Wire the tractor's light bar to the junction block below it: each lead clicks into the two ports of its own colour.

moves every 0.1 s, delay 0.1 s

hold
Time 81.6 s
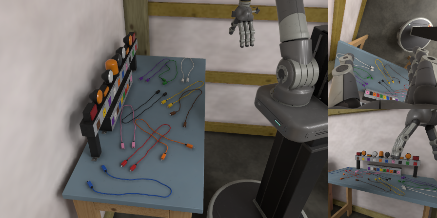C537 R605662631500600500529500404152t500408676i530590678m500590678r470590678e612558539

R499500500
hold
R498500499 B500500499
R499500499 B500500498
B500500498
R500499500 B500500497
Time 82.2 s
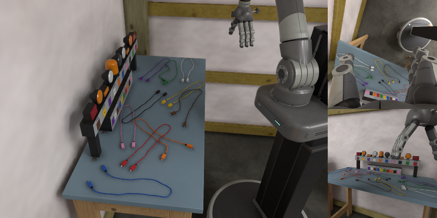C537 R605662631500600500529500404152t500408676i530590678m500590678r470590678e612558539

R498499500500499500500 B500500497
R497500499 B500500496
R497500499 B500500496
R497500499 B500500495
R496500499500499500500 B500500495
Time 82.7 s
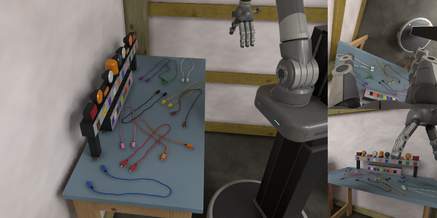C537 R606662631500600500529500404152t500408676i530590678m500590678r470590678e613558539

R495500499 B500500494
R494500499500499500500 B500500494
R495500498500499500500 B500500494
R494500498500499500500 B500500493
R494500498500498500500 B500500492
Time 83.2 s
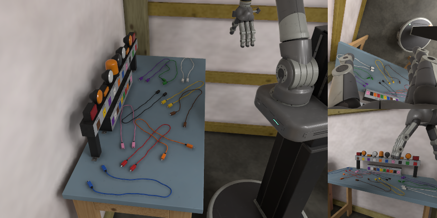C537 R606662631500600500528500404152t500408676i530590678m500590678r470590678e613558539

R493500499 B500500492
R492500499500499500500 B500500492
R491500498500498500500 B500500492
R492500498 B500500491
R492499498500498500500 B500500490
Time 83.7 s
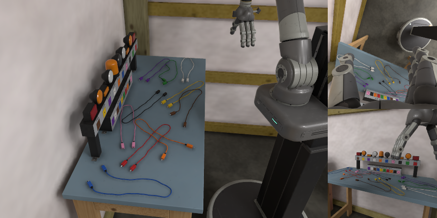C537 R607662631500600500528500404152t500408676i530590678m500590678r470590678e613558539

R491500498 B500500490
R489500498500498500500 B500500489
R489500498500498500500 B500500489
R490499498500498500500 B500500488
R490500497500498500500 B500500488
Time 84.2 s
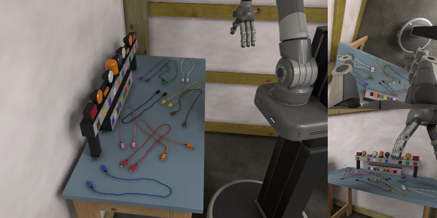C537 R607662631500600500528500404152t500408676i530590678m500590678r470590678e613557539

R488500497500498500500 B500500488
R486500497500497501500 B500500488
R487500497500497500500 B500500487
R488499497500498500500e500499499 B500500486
R487499497500498500500 B500500486
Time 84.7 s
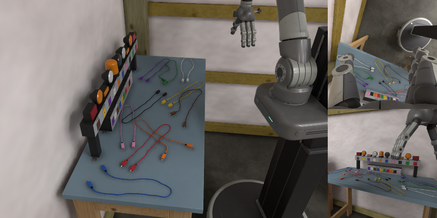C537 R608662631500600500528500404152t500408676i530590678m500590678r470590678e615557540

R487500497500497500500 B500500485
R485500497500497500500 B500500485
R484500497500497500500 B500500485
R484500497500497500500 B500500485
R485500496500497500500 B500500484
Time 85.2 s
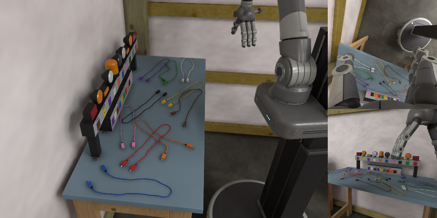C537 R608662631500600500527500404152t500408676i530590678m500590678r470590678e615556540

R484500496500497500500 B500500483
R484499497500497501500 B500500483
R483500497500497501500 B500500483
R482500496500496500500 B500500483
R482500496500496500500 B500500482
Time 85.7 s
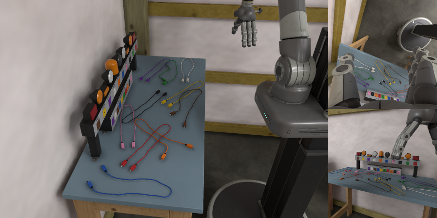C537 R609662631500600500527500404152t500408676i530590678m500590678r470590678e616556540

R483500496500497500500 B500500482
R482500496500497500500 B500500481
R481500496500496500500 B500500481
R480500496500496500500e498499499 B500500481
R480500496500496500500 B500500481
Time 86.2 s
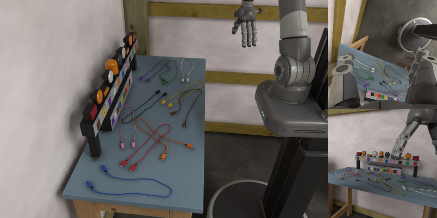C537 R609662631500600500527500404152t500408676i530590678m500590678r470590678e617555541

R481499496500496500500 B500500480
R480499496500496500500 B500500480
R480500496500496500500 B500500480
R479500496500496500500 B500500479
R479500495500496500500 B500500479
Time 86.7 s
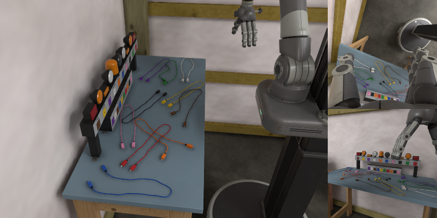C537 R609662632500600500527500404152t500408676i530590678m500590678r470590678e618554541

R479500495500496500500 B500500479
R479500495500496500500 B500500478
R478500496500496501500 B500500478
R478500496500496501500 B500500478
R477500495500495500500 B500500478
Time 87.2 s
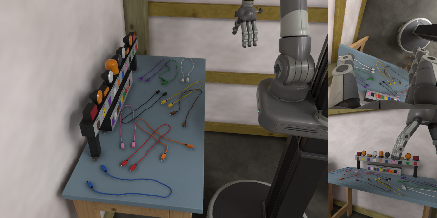C537 R610662632500600500526500403152t500408676i530590678m500590678r470590678e619554541

R476500495500495500500e496500499 B500500478
R477500495500496500500 B500500478
R478499495500496500500 B500500477
R477499495500495500500 B500500477
R476500495500495500500 B500500477
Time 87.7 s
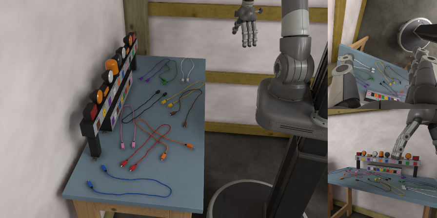C537 R610662632500600500526500404152t500408676i530590678m500590678r470590678e621553542

R476500496500496500500 B500500477
R477500496500496500500 B500500476
R476500495500495500500 B500500476
R476500495500495500500 B500500476
R475499495500495500500 B500500476
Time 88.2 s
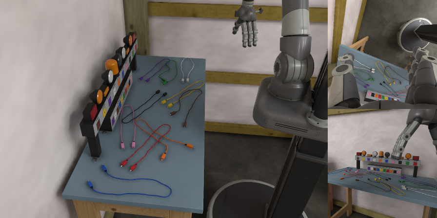C537 R610662632500600500526500404152t500408676i530590678m500590678r470590678e622553542

R475500495500495500500 B500500476
R475500494500495501500e497500499 B500500476
R475500494499495501500e497500499 B500500475
R475500495500495500500e494499500 B500500475
R474500495500495500500 B500500476
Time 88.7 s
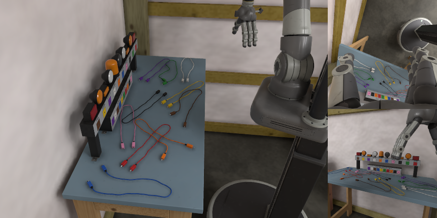C537 R610662632500600500526500404152t500408676i530590678m500590678r470590678e624552543

R474500494500495500500 B500500476
R475500495500495500500 B500500475
R475500495500495500500 B500500475
R475500495500496500500 B500500475
R474499495500495500500 B500500475
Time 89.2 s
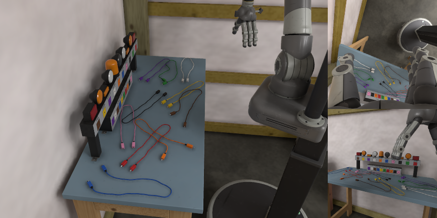C537 R610662632500600500527500404152t500408676i530590678m500590678r470590678e625552543

R474499494500495501500 B500500475
R474500494500495501500 B500500475
R474500495500495500500 B500500475
R474500495500495500500 B500500475
R474500495500495500500 B500500475
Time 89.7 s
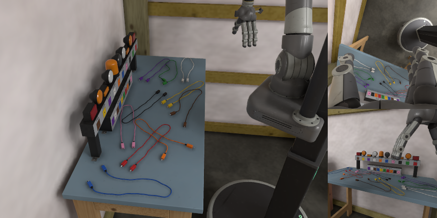C537 R610662632500600500526500404152t500408676i530590678m500590678r470590678e627551544

R475500495500495500500e496500500 B500500475
R474500494500495500500 B500500475
R475500494500495500500 B500500475
R474499495500495500500 B500500475
R474500495500495500500 B500500475
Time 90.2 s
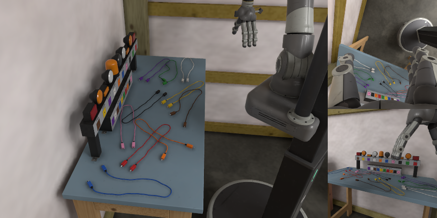C537 R610662632500600500526500404152t500408676i530590678m500590678r470590678e629551544

R474500495500495500500 B500500475
R474500494500495501500 B500500475
R474500494500495501500 B500500476
R474500495500495500500 B500500476
R475500495500495500500 B500500476
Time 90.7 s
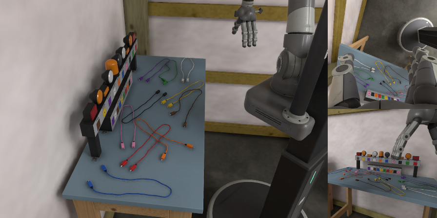C537 R609662631500600500527500404152t500408676i530590678m500590678r470590678e630551544

R475500495500495500500e496501501 B500500475
R475500495500495500500 B500500475
R476500495500495500500 B500500476
R474500495500495500500 B500500476
R474500495500495500500 B500500476
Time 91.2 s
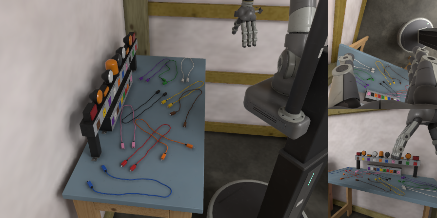C537 R609662632500600500527500404152t500408676i530590678m500590678r470590678e632551545

R475500495500495500500 B500500477
R476500495500495501500 B500500477
R476499494500495501500 B500500477
R476499494500495500500 B500500477
R476500495500496500500 B500500477
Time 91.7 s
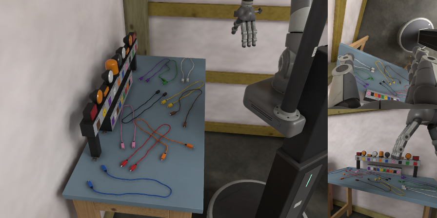C537 R608662631500600500527501404152t500408676i530590678m500590678r470590678e634550545

R476501495499496500500e497501503 B500500477
R477500495499495500500 B500500477
R477500496500495500500 B500500477
R476500495500496500500 B500500478
R476500494500496500500 B500500479
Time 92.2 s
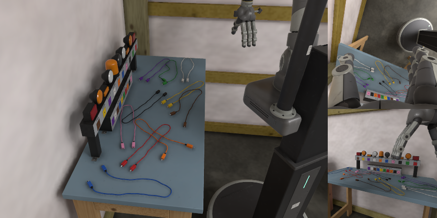C537 R608662631500600500527500404152t500408676i530590678m500590678r470590678e636551547

R477500495500495500500 B500500479
R478499495500495500500 B500500478
R478500495500496501500 B500500478
R478500495500496501500 B500500479
R478500495500496500500 B500500480
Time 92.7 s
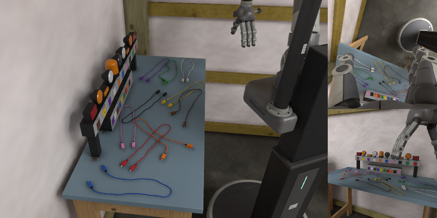C537 R608662631500600500527500404152t500408676i530590678m500590678r470590678e637551547

R478500496500496500500 B500500480
R479500496500495500500e497501502 B500500480
R480500496500496500500e498501501 B500500480
R480500495500496500500 B500500481
R479499495500496500500 B500500481
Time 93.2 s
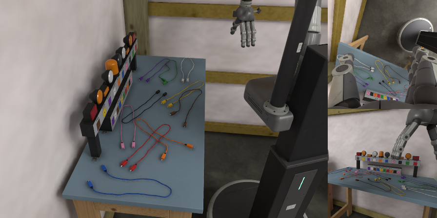C537 R608662631500600500528500404152t500408676i530590678m500590678r470590678e639551548

R479499495500496500500 B500500481
R481500496500496500500 B500500482
R482500496500496501500 B500500482
R481500496500496501500 B500500482
R481500496500497500500 B500500482
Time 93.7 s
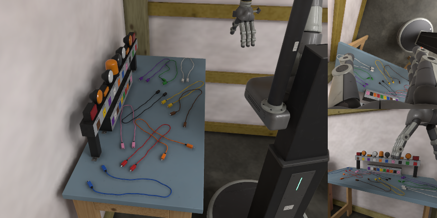C537 R607662631500600500528500404152t500408676i530590678m500590678r470590678e640551548

R481500496500497500500 B500500483
R482500496500496500500 B500500484
R483500496500496500500 B500500484
R483500496500497500500e498501502 B500500484
R483500496500497500500 B500500485
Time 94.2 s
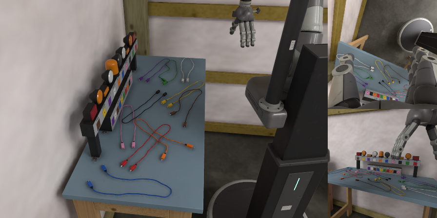C537 R606662631500600500529500404152t500408676i530590678m500590678r470590678e642551549

R484500496500497500500 B500500485
R484500496500497500500 B500500485
R485500497500497500500 B500500486
R485500497500497500500 B500500486
R485500497500497500500 B500500486
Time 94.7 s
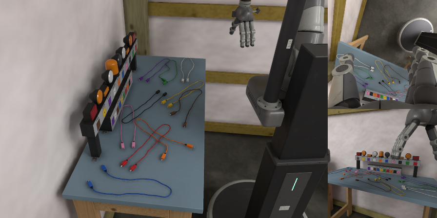C537 R606662631500600500529500404152t500408676i530590678m500590678r470590678e642552549

R486500497500497501500 B500500487
R486500497500497501500 B500500488
R487500497500497500500 B500500488
R487500497 B500500488
R488500497500498500500 B500500488
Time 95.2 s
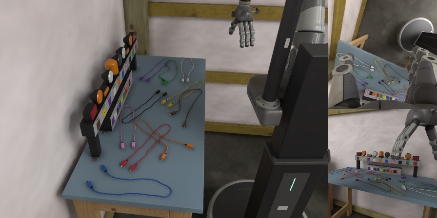C537 R605662631500600500530500404152t500408676i530590678m500590678r470590678e643552549

R488499497500497500500 B500500489
R488499497 B500500490
R489500497500498500500 B500500490
R490500498500497500500e501502502 B500500490
R490500498 B500500491
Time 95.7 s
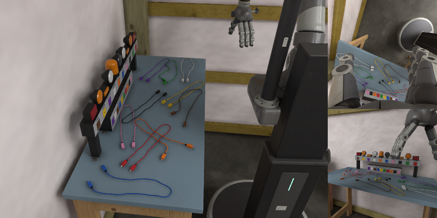C537 R605662630500600500530500405152t500408676i530590678m500590678r470590678e644552550

R490500498500498500500 B500500492
R489500498 B500500492
R491500498500498500500 B500500492
R493499498 B500500493
R493499498500499501500 B500500493
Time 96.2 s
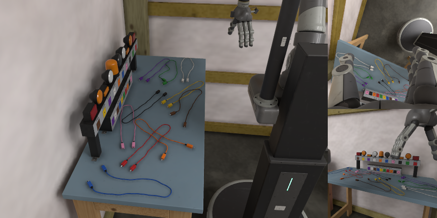C537 R604662630500600500530500405152t500408676i530590678m500590678r470590678e645553550

R492500498500498501500 B500500494
R492500498500498500500 B500500494
R493500499 B500500495
R495500499500499500500 B500500495
R495500499 B500500496
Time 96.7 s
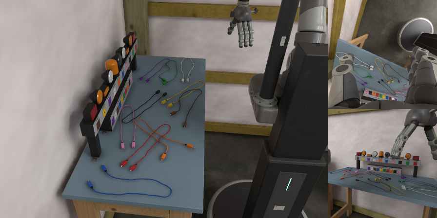C537 R603662630500600500530500405152t500408676i530590678m500590678r470590678e645553550

R495500499500499500500 B500500496
R495500499 B500500497
R496500499500499500500 B500500497
R498500499
R498500499 B500500498
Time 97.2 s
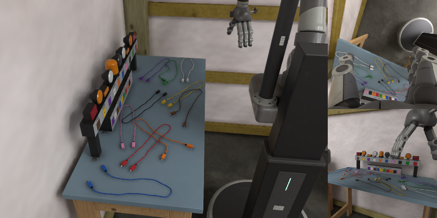C537 R603662630500600500531500405152t500408676i530590678m500590678r470590678e645553551

R498499499
R498499499
R498500499500499500500
R498500500
R499500500
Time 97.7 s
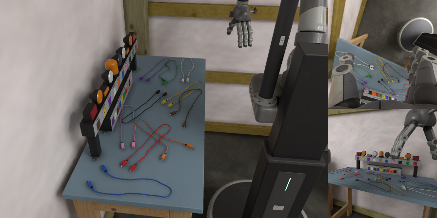C537 R602662630500600500532500405152t500408676i530590678m500590678r470590678e645553550

hold
hold
hold
B503500505
B508500515
B514500527
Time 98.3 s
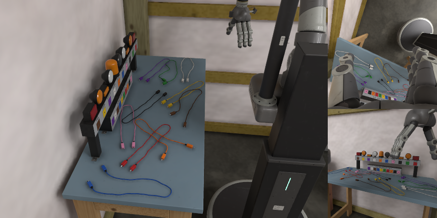C537 R600662630500600500533500405152t500408676i530590678m500590678r470590678e644553552

R498501501 B520501537
B526501547
R499500500 B531501554
B534502562
B537502569
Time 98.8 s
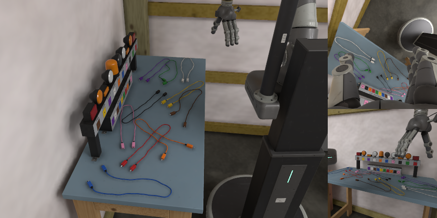C537 R576662635500600500548500412152t500408676i530590678m500590678r470590678e631553567

R498500499 B540503572
B541503575
B541503575
B541503574
B540503572
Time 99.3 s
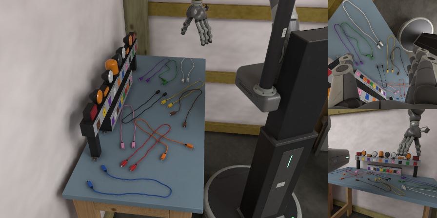C537 R534662634500600500571500430152t500408676i530590678m500590678r470590678e606553584

B538503567
B534502562
B530502554
B526502546
R501499500 B520501536
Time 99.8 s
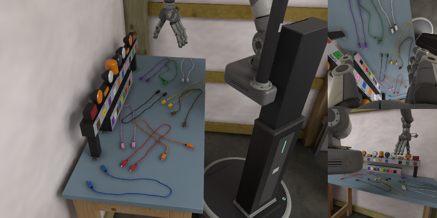C537 R501662623500600500586500450152t500408676i530590678m500590678r470590678e584553593

R501500501 B514501525
B509501516
R502499501
R501500501
hold
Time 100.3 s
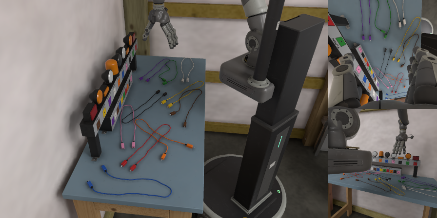C537 R492662620500600500589500455152t500408676i530590678m500590678r470590678e579553594

hold
hold
hold
hold
Ri500501500r500501500
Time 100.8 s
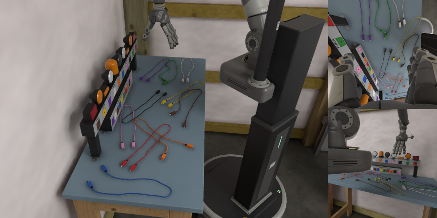C537 R492662620500600500590500456152t500408676i530590678m500590678r470590678e579553594

Ri500508497r500508497
Ri500517491r500517491
Ri500528483r500528483
Ri500524484r500524484
Ri500518487r500518487
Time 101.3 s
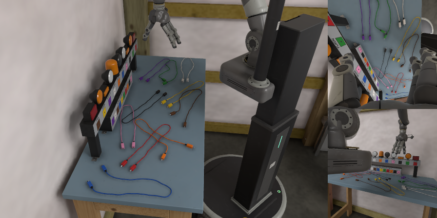C537 R492662620500600500590500456152t500407676i530615665m500590678r470615665e579553594

Ri500510492r500510492
hold
hold
R504497497501500504500t500506500m500494500
R509493493501500510500t500512500m500488500
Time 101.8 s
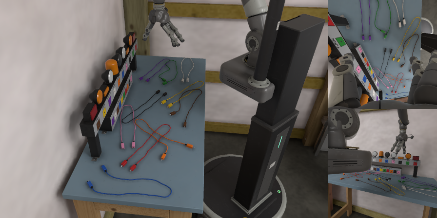C537 R493662619498600500590502456152t500408676i530625657m500589678r470625657e581552593

R516488488502499516500
R519486485502499520500t500510499m500490499
R516490486503499519500t500508499m500490499
R510497489503499515500t500507500m500489500
R506502492502499512500t500507500m500488500
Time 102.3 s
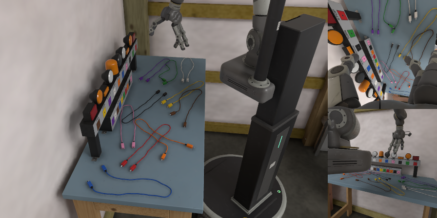C537 R500657612466594505585533458124t500424676i530625657m500571678r470625657e599541573

R505502493502499511500t500507500m500487500
R506502492502499511500t500507500m500488500
R502510491503500511500t500508500m500488500
R497520491504501510500t500508499m500488500
R495524491505501509500t500509500m500488497
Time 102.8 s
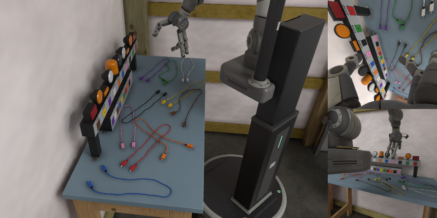C537 R501662608447584511576552461096t500433676i530625657m500553678r470625657e603539565

R496521493504502505500t500509500m500488492
R496516496502502501500t500510500m500487485
R494513496501501500500t500510500m500488485
R494513497501501500500t500510500m500489490
R495513497501502499500t500510497m500490496
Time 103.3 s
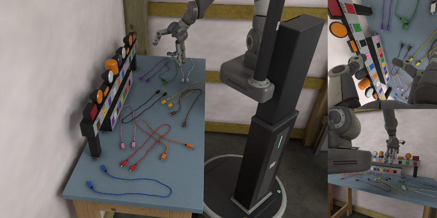C537 R498671606444581516573557462064t500446676i530625657m500533661r470625657e599541574

R496513497502502499500t500512490m500491498
R495513496502502499500t500512486m500494499
R495513498501502499500t500511484m500494499
R496513498502502498500t500511489m500495500
R496514497502502497500t500509494
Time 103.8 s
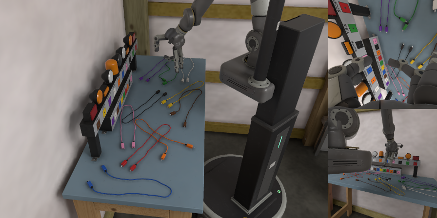C537 R495678605447582521572557461035t500464659i530625657m500523660r470625657e589543575

R494514496502502497500t500507498
R495514498502502497500t500505500e481506500
R496514498502502497500t500506501e482506501
R495514497501502497500t500506501e482506501
R493515497502503496500e480508501
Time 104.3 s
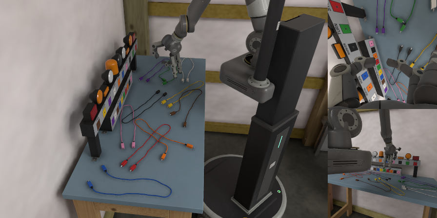C537 R492686603452584525574554460024t500473658i530625657m500521660r470625657e579546574

R493518496503504494500t500500499m500499500e475510499
R493521495503504492500t500501499i500497503m500496498r500497503
R493521494503504491500t500499500i500499500m500499500r500499500
R493521494503504491500t500502500i500498502m500497499r500498502e473516504
R493524494504505489500t500502501i500501499m500502501r500501499e470521513
